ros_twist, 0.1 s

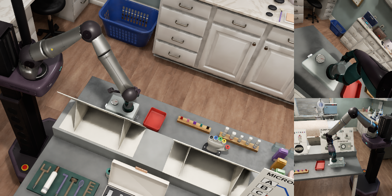R 547 98 985, 0 0 -100, -11 99 0, 45, tips 22 14 124, 24 74 126, 7 75 125, -10 43 56, -22 42 51. Base. Camera 800 -988 2514, -8 59 -80, 96 27 10

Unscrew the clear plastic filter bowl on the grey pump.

twist: {linear: {x: -0.006, y: 0.001, z: 0.002}, angular: {x: 0.01, y: 0.01, z: 2.11}}
gripper: {position: 0.031}
thumb: {thumb_x: -0.010, thumb_y: -0.005, thumb_z: -0.001}
index: {index_x: 0.000, index_y: -0.014, index_z: -0.015}
middle: {middle_x: 0.000, middle_y: 0.000, middle_z: 0.000}
ring: {ring_x: 0.000, ring_y: 0.000, ring_z: 0.000}
little: {little_x: 0.000, little_y: 0.000, little_z: 0.000}
cmd_vel: {linear: {x: 0.000, y: 0.000}, angular: {z: 0.00}}
